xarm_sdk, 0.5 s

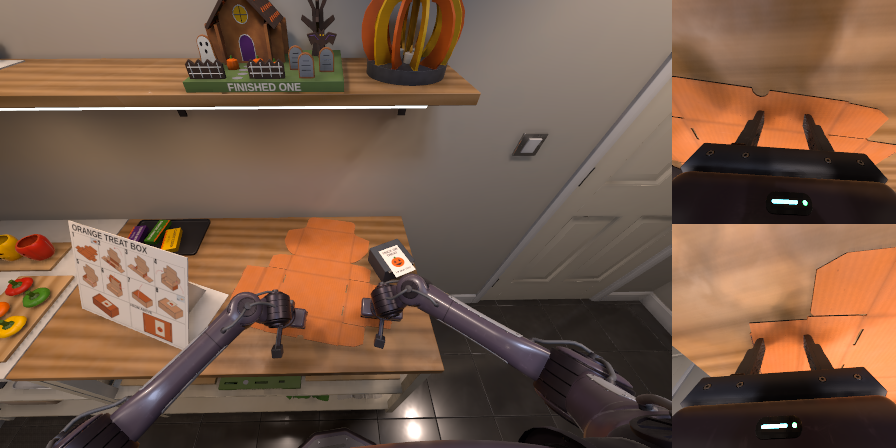R 460 -179 17, 26 -6 -96, 24 97 0, 55. L 471 86 17, 26 -6 -96, 24 97 0, 56. Base. Head -7 46. Camera 135 -9 784, 69 -9 -72, -12 -99 0
right.set_servo_cartesian([460.3, -179.2, 17.2, 180.0, 15.3, 166.3])
right.set_gripper_position(427)
left.set_servo_cartesian([471.5, 85.6, 17.4, 179.7, 15.4, 166.3])
left.set_gripper_position(431)
base.move(0.0, 0.0, 0.0)
head.move(-7.0, 45.8)

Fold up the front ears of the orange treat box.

right.set_servo_cartesian([453.8, -197.3, 13.7, 179.7, 15.2, 174.4])
right.set_gripper_position(433)
left.set_servo_cartesian([426.3, 68.6, 14.7, 179.5, 15.2, 174.2])
left.set_gripper_position(435)
base.move(0.0, 0.1, 0.0)
